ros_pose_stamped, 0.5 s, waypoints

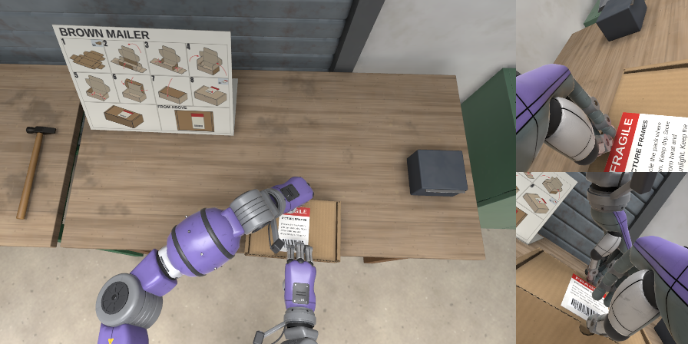R 523 -6 947, 57 9 -82, 81 12 58, 18, tips 15 30 124, 21 63 126, 4 63 125, -12 63 122. L 653 10 935, 7 -6 -100, -75 66 -9, 0, tips 14 -41 122, 22 -49 125, 4 -48 124, -12 -51 122. Base. Camera 451 60 1784, 29 7 -95, 24 -97 0
right_pose: {position: {x: 0.5226, y: -0.0063, z: 0.9470}, orientation: {x: 0.621, y: 0.724, z: 0.229, w: 0.196}}
right_gripper: {position: 0.0177}
right_thumb: {thumb_x: 0.0149, thumb_y: 0.0304, thumb_z: 0.1244}
right_index: {index_x: 0.0213, index_y: 0.0630, index_z: 0.1257}
right_middle: {middle_x: 0.0039, middle_y: 0.0633, middle_z: 0.1253}
right_ring: {ring_x: -0.0123, ring_y: 0.0633, ring_z: 0.1217}
left_pose: {position: {x: 0.6526, y: 0.0099, z: 0.9349}, orientation: {x: -0.411, y: 0.910, z: -0.043, w: 0.019}}
left_gripper: {position: 0.0000}
left_thumb: {thumb_x: 0.0142, thumb_y: -0.0407, thumb_z: 0.1219}
left_index: {index_x: 0.0220, index_y: -0.0492, index_z: 0.1252}
left_middle: {middle_x: 0.0043, middle_y: -0.0480, middle_z: 0.1240}
left_ring: {ring_x: -0.0123, ring_y: -0.0511, ring_z: 0.1218}
base: {forward: 0.0000, left: 0.0000, turn_left: 0.000}

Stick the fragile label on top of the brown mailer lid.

right_pose: {position: {x: 0.4862, y: -0.0050, z: 0.9220}, orientation: {x: 0.610, y: 0.711, z: 0.267, w: 0.228}}
right_gripper: {position: 0.0176}
right_thumb: {thumb_x: 0.0151, thumb_y: 0.0304, thumb_z: 0.1249}
right_middle: {middle_x: 0.0040, middle_y: 0.0627, middle_z: 0.1253}
right_ring: {ring_x: -0.0123, ring_y: 0.0634, ring_z: 0.1218}
left_pose: {position: {x: 0.6545, y: 0.0104, z: 0.9369}, orientation: {x: -0.412, y: 0.911, z: -0.032, w: 0.015}}
left_gripper: {position: 0.0005}
left_thumb: {thumb_x: 0.0152, thumb_y: -0.0467, thumb_z: 0.1208}
left_index: {index_x: 0.0212, index_y: -0.0465, index_z: 0.1241}
left_middle: {middle_x: 0.0047, middle_y: -0.0481, middle_z: 0.1241}
left_ring: {ring_x: -0.0131, ring_y: -0.0512, ring_z: 0.1218}
base: {forward: 0.0002, left: -0.0003, turn_left: 0.000}
